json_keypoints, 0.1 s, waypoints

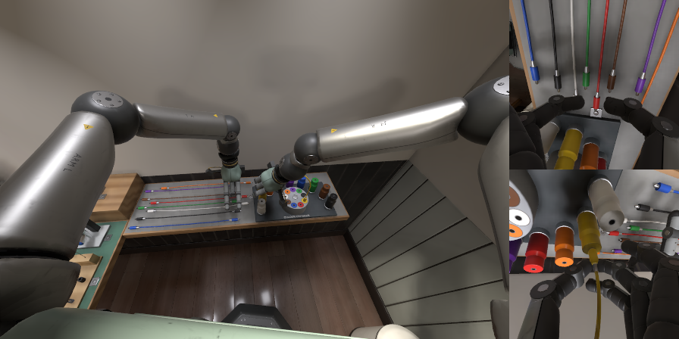R 556 4 978, 37 32 -87, -49 87 11, 5, tips 0 -12 145, 23 41 147, 0 11 146, -23 -5 136. L 577 134 912, -10 -2 -100, 98 17 -10, 21, tips 0 20 129, 23 -102 129, 0 -19 131, -23 -103 129. Base. Camera 132 7 1515, 69 6 -72, 8 -100 0
{"right": {"points": [512.0, -34.4, 1082.5, 562.5, -7.1, 976.3, 550.4, 14.5, 979.1], "thumb": [0.0, -11.6, 145.1], "index": [23.0, 41.2, 146.7], "middle": [0.0, 11.0, 145.7], "ring": [-23.0, -5.1, 136.0]}, "left": {"points": [588.7, 135.9, 1031.9, 597.1, 137.5, 910.4, 556.7, 130.6, 914.5], "thumb": [0.0, 20.3, 128.9], "index": [23.0, -102.3, 129.3], "middle": [0.0, -18.6, 130.8], "ring": [-23.0, -102.8, 128.9]}, "base": [0.0, 0.0, 0.000]}

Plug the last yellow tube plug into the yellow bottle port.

{"right": {"points": [513.5, -35.5, 1066.2, 562.0, -8.0, 959.5, 552.3, 9.4, 961.5], "thumb": [0.0, -15.0, 148.0], "index": [23.0, 41.0, 146.6], "middle": [0.0, -0.9, 142.2], "ring": [-23.0, -5.4, 135.8]}, "left": {"points": [590.8, 136.9, 1030.7, 598.7, 137.9, 909.3, 558.7, 130.8, 913.5], "thumb": [0.0, 20.7, 128.6], "index": [23.0, -101.7, 129.4], "middle": [0.0, -18.8, 131.1], "ring": [-23.0, -103.9, 127.9]}, "base": [-0.3, 0.7, 0.000]}
